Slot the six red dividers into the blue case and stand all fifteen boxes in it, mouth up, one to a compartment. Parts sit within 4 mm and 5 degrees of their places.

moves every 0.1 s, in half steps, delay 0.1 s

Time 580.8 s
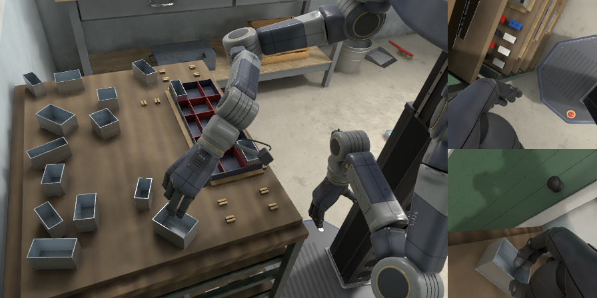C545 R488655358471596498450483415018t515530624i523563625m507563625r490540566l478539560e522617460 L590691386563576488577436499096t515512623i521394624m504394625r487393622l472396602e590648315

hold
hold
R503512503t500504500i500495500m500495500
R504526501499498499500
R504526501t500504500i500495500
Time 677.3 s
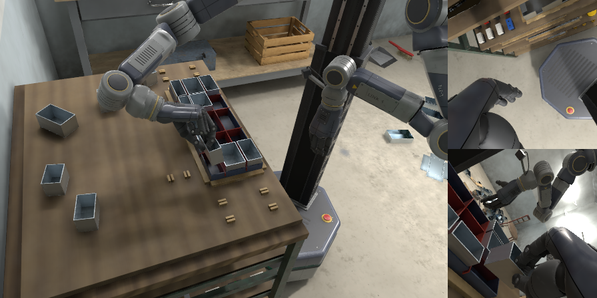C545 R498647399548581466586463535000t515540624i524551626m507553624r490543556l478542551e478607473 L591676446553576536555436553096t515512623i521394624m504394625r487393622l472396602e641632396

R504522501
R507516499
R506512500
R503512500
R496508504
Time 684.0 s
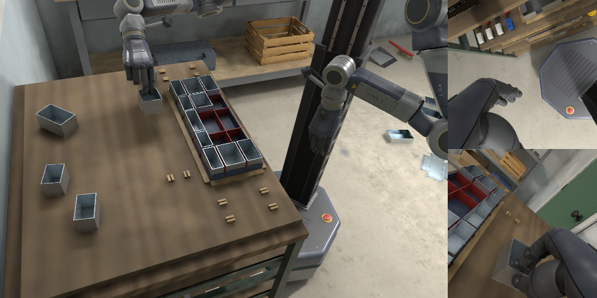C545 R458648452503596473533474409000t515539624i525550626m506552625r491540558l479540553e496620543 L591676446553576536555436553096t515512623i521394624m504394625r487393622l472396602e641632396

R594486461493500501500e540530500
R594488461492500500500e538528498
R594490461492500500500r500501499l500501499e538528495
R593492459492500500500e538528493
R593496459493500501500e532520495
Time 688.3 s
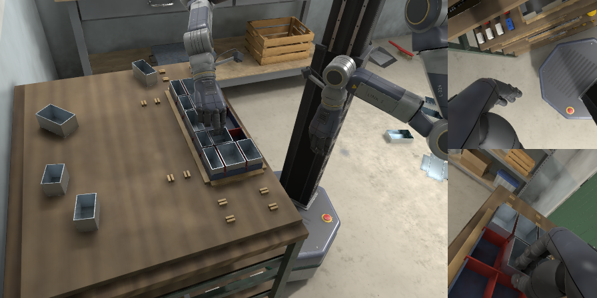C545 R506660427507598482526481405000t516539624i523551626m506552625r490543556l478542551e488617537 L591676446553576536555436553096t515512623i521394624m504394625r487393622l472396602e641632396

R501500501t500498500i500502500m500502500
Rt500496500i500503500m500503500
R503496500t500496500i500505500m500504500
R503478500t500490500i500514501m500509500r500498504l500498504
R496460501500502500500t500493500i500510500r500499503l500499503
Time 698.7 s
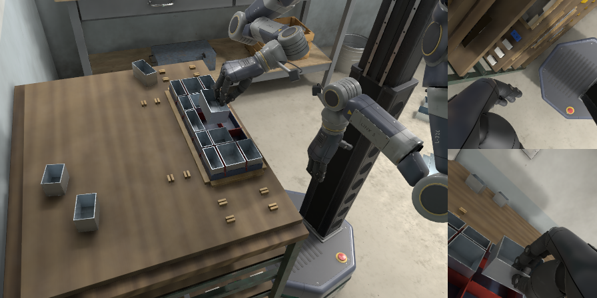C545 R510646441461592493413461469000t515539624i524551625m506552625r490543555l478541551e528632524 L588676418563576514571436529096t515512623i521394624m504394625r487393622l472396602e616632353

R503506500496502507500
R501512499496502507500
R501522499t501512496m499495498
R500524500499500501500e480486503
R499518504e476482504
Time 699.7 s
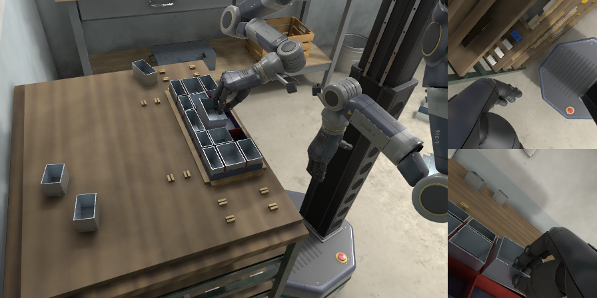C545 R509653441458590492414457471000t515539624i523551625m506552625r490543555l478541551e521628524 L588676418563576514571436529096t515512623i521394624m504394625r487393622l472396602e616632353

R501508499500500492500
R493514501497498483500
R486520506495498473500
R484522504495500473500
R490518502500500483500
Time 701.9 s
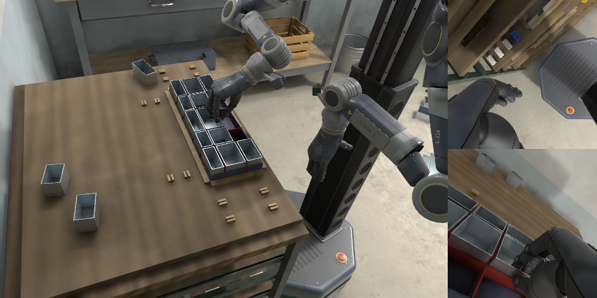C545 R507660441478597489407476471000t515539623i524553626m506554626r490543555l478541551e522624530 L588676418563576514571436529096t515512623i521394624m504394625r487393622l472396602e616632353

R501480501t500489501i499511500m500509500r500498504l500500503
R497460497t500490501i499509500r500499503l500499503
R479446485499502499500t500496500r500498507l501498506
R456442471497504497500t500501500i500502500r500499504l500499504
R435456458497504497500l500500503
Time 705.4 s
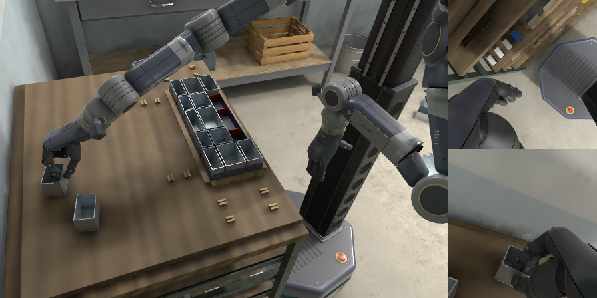C545 R416660383485596475402483491001t515538625i524554626m507553626r490540566l479539560e497606462 L588676418563576514571436529096t515512623i521394624m504394625r487393622l472396602e616632353

Rt500503499i500497499m499498499
R503494503t501508497i499495498m499496497r500501498l500501498
R503484503t501513495i498493497m499493496r500500497l501500497
R516474507501500501500t502515494i498493497m499493496l501500497
R543470517501498504500i498492497m499492496r500500497l501500497
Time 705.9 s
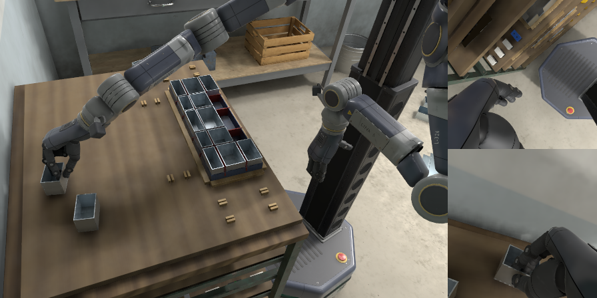C545 R416658383485596475402483491000t515540624i524552626m506552626r490540564l479539558e497606462 L588676418563576514571436529096t515512623i521394624m504394625r487393622l472396602e616632353

R564472526r500500497e495532568
R581476535501496504500r500500497l500500498e502536572
R592480537501496504500r500500497l500500498e512542568
R598482537501496504500e519542561
R598484537504494504500r500501497l500501498e523538554
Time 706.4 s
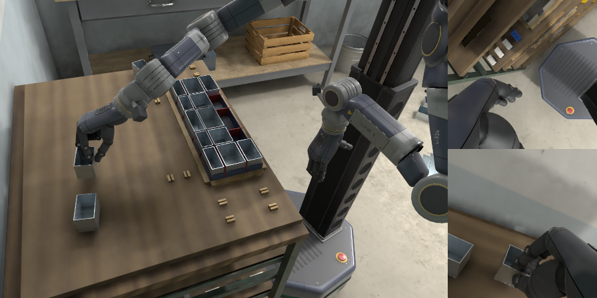C545 R436652391482595476403478488000t515540624i524551626m506552625r491540560l479539554e498616480 L588676418563576514571436529096t515512623i521394624m504394625r487393622l472396602e616632353

R598486537504494504500e526536548
R598488537501496504500e529534542
R598488537501496504500r499501499l500501499e532532539
R598488537504494504500e533530535
R598490537504494504500e534530531
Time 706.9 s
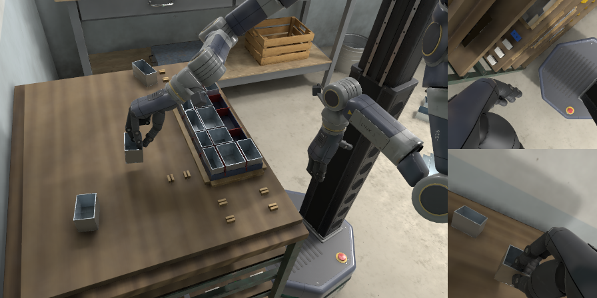C545 R463648401478595476405474483000t515540624i524551626m506552625r490541557l479541552e506626494 L588676418563576514571436529096t515512623i521394624m504394625r487393622l472396602e616632353

R599490539501496504500r500501499l500501499e534530528
R599492539501496504500e536526527
R598492537504496504500e534524522
R598492537503496506500e533520518
R599494539503496506500e528516517
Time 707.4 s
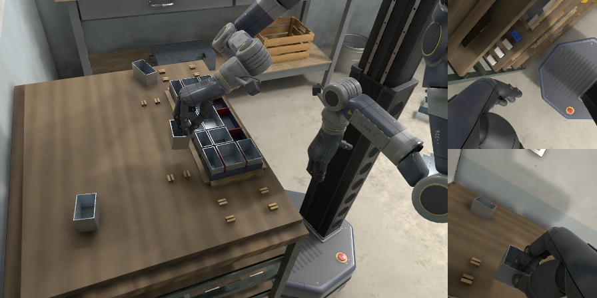C545 R490646412474594477407470479000t515540624i524551626m506552625r490542556l478542551e516634501 L588676418563576514571436529096t515512623i521394624m504394625r487393622l472396602e616632353

R599496539504494504500e521510513
R598498537504494504500e513506507
R598500537501496504500e504504499
R597502539501496504500
R585504533503496506500t501514495i497491497r500501499
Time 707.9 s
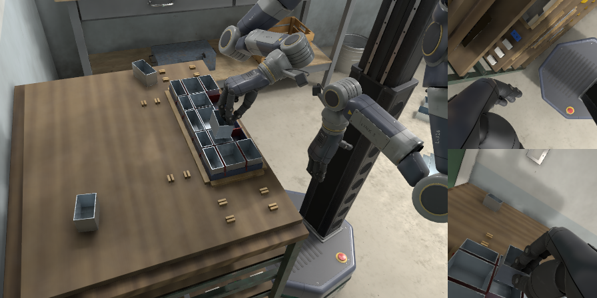C545 R516645422471593477410465475000t515540624i524551626m506552625r490542556l478542551e521636504 L588676418563576514571436529096t515512623i521394624m504394625r487393622l472396602e616632353

R567506526503496503500
R538506515
hold
hold
hold
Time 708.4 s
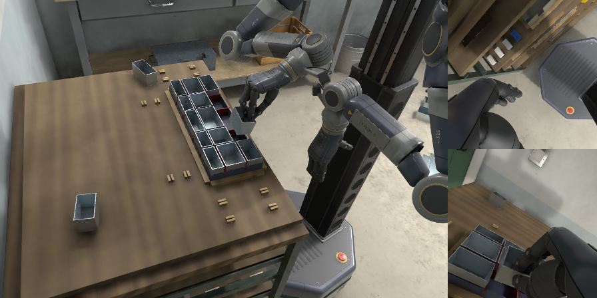C545 R528645427470593477411464473000t514539624i523550626m506551625r490543556l478542551e521637501 L588676418563576514571436529096t515512623i521394624m504394625r487393622l472396602e616632353

R501518499501500501500
R501534499
R499530501501500501500
R496518504
R497514503
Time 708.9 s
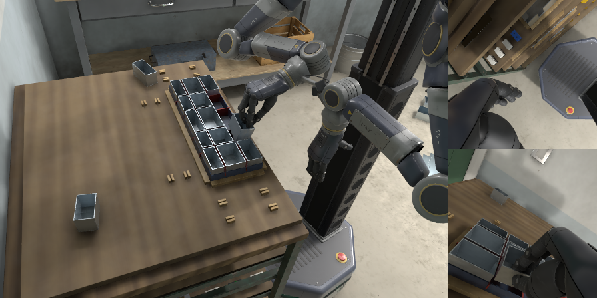C545 R527651426469593478411464472000t514539624i523550626m506551625r490543556l478542551e519636502 L588676418563576514571436529096t515512623i521394624m504394625r487393622l472396602e616632353

R501514501
R508508500
R511502497
R506506497497498494500
R496512501494498486500
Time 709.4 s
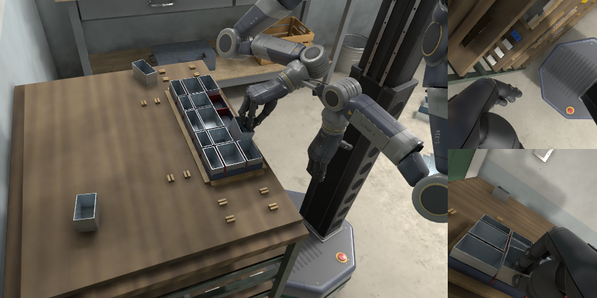C545 R528654426470593478411464472000t514539624i523550626m506551625r490543556l478542551e519636502 L588676418563576514571436529096t515512623i521394624m504394625r487393622l472396602e616632353

R487518507490498476500i498493497m500494497
R483524509488498469500
R486522506494500475500
R493516501500500486500
R497508500
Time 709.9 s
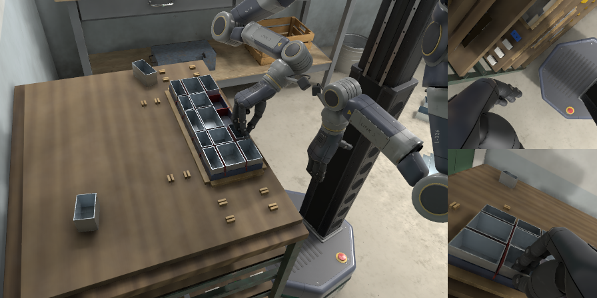C545 R525660427490595471405482473000t514539624i523551626m506552625r490543556l478542551e515629514 L588676418563576514571436529096t515512623i521394624m504394625r487393622l472396602e616632353

hold
hold
hold
R501502501t501508498i500496499m500497499
R501504501t499500500i500501500m500499500
Rt500498500i500501500m500501500
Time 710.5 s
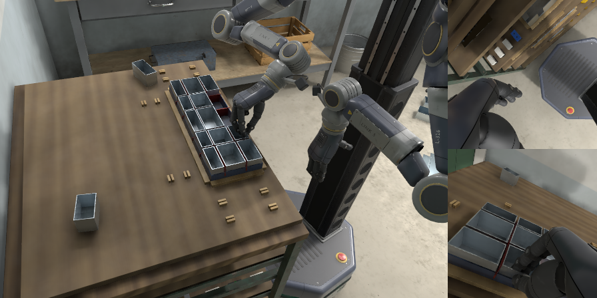C545 R525660427491595472405483473000t514539624i523551626m506552626r490543556l478542551e514628515 L588676418563576514571436529096t515512623i521394624m504394625r487393622l472396602e616632353

Rt500497500i500503500m500503499
R501502499t500496499i500505500m500504499
R503496500t500493500i501512501m500509500r500499502l500499501
R501478501t500490500i501516499m500509500r500498506l500500503
R497462497t501493500i501513499r500499504l500499503
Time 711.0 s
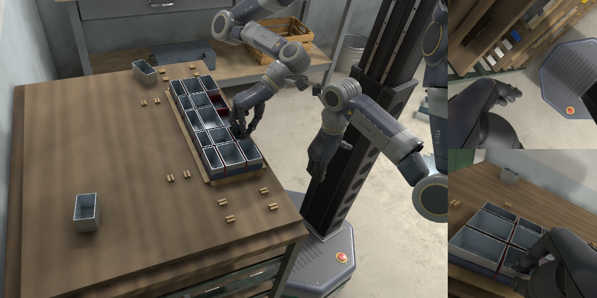C545 R525660427491596472405483473006t514534624i523554627m506557625r490542556l478542551e515628515 L588676418563576514571436529096t515512623i521394624m504394625r487393622l472396602e616632353

R474464478500502500500t501499500i500505499r500499503l501498506
R447474457500504500500r500499505
R429484444500504500500i500498500l500500503
R423490439501504501500r500500504l500500502
R422494437e488506452
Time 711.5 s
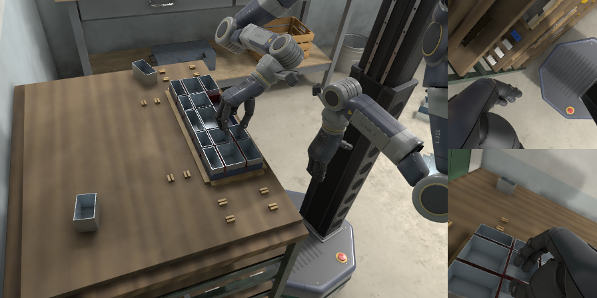C545 R514653419491596472405484475019t515530624i523564626m506563625r490540564l479539558e518633509 L588676418563576514571436529096t515512623i521394624m504394625r487393622l472396602e616632353

R423496439499504501500r500500501e473492451
R422496440499504501500l501500501e466484449
R420496439499504501500e463478449
R420498439499504501500e463472449
R422498437500504503500e464470448
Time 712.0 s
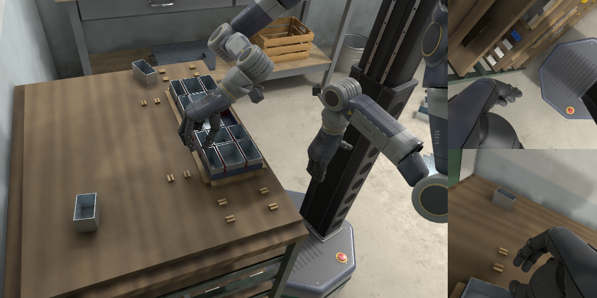C545 R492652401490596474404484478019t515530624i523563625m506563625r490540566l479539559e511631495 L588676418563576514571436529096t515512623i521394624m504394625r487393622l472396602e616632353

R422498437500504503500e467466445
R422500437499504501500e470464445
R420500439499504501500e473464445
R420500439500504503500e477462441
R420502439500504503500e482458435
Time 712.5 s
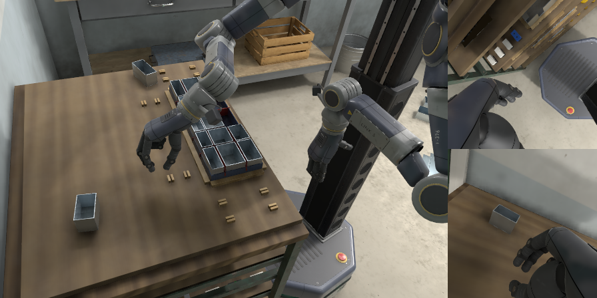C545 R470652384489596475403484481019t515530624i523563625m506563625r490540566l479539559e502622480 L588676418563576514571436529096t515512623i521394624m504394625r487393622l472396602e616632353

R420502439497504503500e488458432
R420504439497504503500e494456427
R422506440500504503500
R433506448500504503500
R449506461500504503500
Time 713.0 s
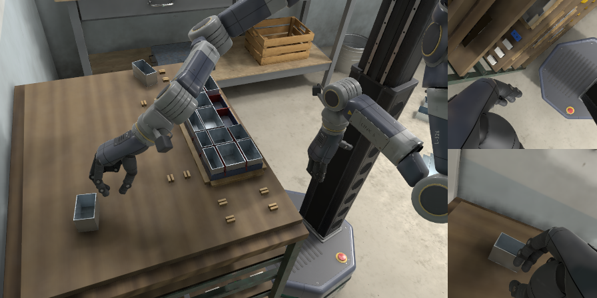C545 R448654367488596476402484485019t515530624i523563625m506563625r490540566l479539559e500610460 L588676418563576514571436529096t515512623i521394624m504394625r487393622l472396602e616632353

R470502479
hold
hold
hold
hold
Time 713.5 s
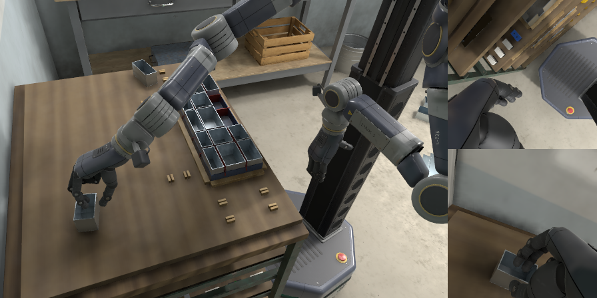C545 R441655361487596476402483487019t515530624i523563625m506563625r490540566l479539559e502605451 L588676418563576514571436529096t515512623i521394624m504394625r487393622l472396602e616632353

hold
R501496501
hold
hold
hold
R501510504497500500500t500505500i500495500m500495500
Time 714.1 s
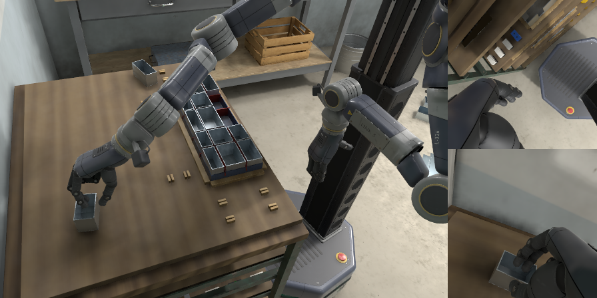C545 R440655361487596476402483487019t515530624i523563625m506563625r490540566l479539559e502605451 L588676418563576514571436529096t515512623i521394624m504394625r487393622l472396602e616632353

R501522504
R500522506i500494500m500495500
R501516504t500504500i500494500m500495500
R501510501t500504500i500494500m500495500
Rt500504500i500494500m500495500
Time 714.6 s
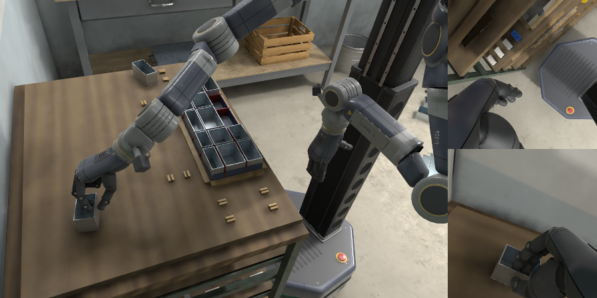C545 R440660361487596475402483487006t515536624i524556626m506557625r490540566l479539559e503607451 L588676418563576514571436529096t515512623i521394624m504394625r487393622l472396602e616632353

Rt500504500i500495500m500495500
R503496503t500504500
R503488503t500502499i499497499m500499499
R506476506t500508497i499495498m500498498r500500499l500500499
R530460515500494503500t501513495i498493497m500495497r500500497l500500497
